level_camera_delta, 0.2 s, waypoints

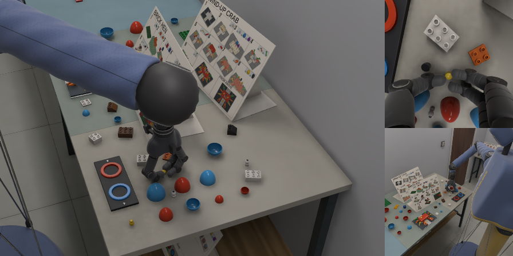R -72 1197 1152, 0 100 0, 76 0 65, 5, tips 0 -16 158, 15 14 160, -15 9 159. Base. Camera 1999, 1 66 75, 100 -1 0

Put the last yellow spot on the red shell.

R500498500500500500498t500501500i500498500m500500500 B500500500
